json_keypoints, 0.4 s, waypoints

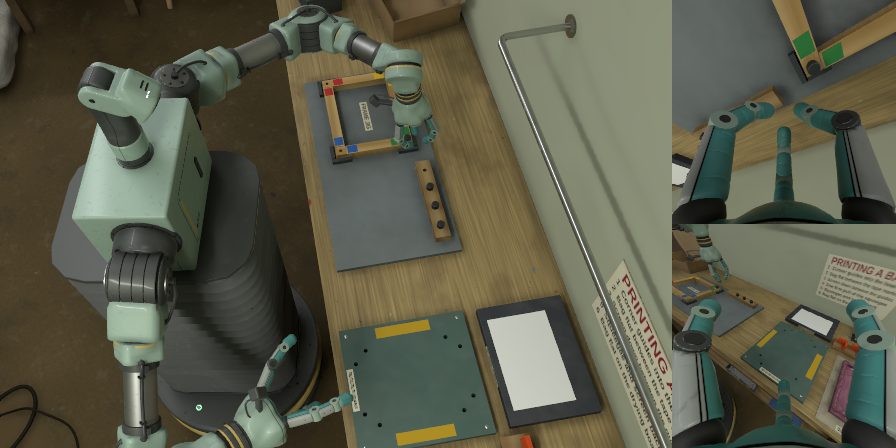R 357 -381 286, 73 64 -25, 53 -76 -38, 142, tips 0 -82 147, 71 41 147, -71 41 147. L 562 281 102, 16 -2 -99, -18 98 -5, 27, tips 0 22 147, 19 -11 146, -19 -11 146. Base. Camera 465 -700 1347, -6 51 -86, 100 2 -6
{"right": {"points": [269.5, -458.1, 315.7, 313.4, -320.1, 316.3, 399.9, -442.7, 254.8], "thumb": [0.0, -81.8, 146.7], "index": [70.7, 40.8, 146.7], "middle": [-70.7, 40.8, 146.7]}, "left": {"points": [543.5, 282.9, 220.9, 558.3, 303.8, 101.3, 566.5, 257.4, 103.5], "thumb": [0.0, 21.5, 146.8], "index": [18.7, -11.0, 146.1], "middle": [-18.8, -10.7, 146.1]}, "base": [0.0, 0.0, 0.000]}

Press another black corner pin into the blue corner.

{"right": {"points": [269.9, -458.5, 315.4, 313.9, -320.5, 316.0, 400.4, -443.0, 254.7]}, "left": {"points": [582.7, 195.5, 206.3, 585.6, 217.0, 86.0, 594.2, 170.6, 87.1], "index": [18.8, -11.1, 146.1], "middle": [-18.9, -10.8, 146.0]}}
